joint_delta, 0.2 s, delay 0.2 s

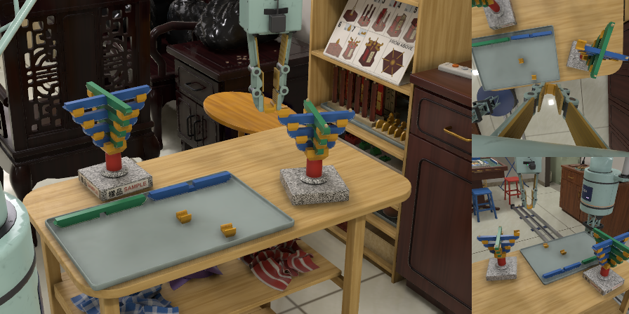R joints -21 43 98 0 40 -53, 776 293 328, -1 0 -100, 96 -27 -1, 27. Torso joints 228. Base. Camera -79 -1015 923, 46 78 -43, 86 -51 -1

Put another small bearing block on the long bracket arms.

R521550350498596517473 B500500500
